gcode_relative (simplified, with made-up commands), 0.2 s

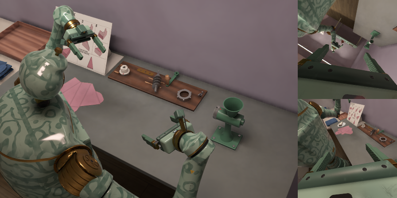R 344 -214 1245, -9 90 -43, 99 10 1, 110. L 310 237 1296, 11 -89 -44, 90 28 -34, 110. Base. Camera 23 -830 2119, 30 62 -72, 85 -52 -9

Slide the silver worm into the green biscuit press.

M100 (base) 27.3 -16.8 -0.3
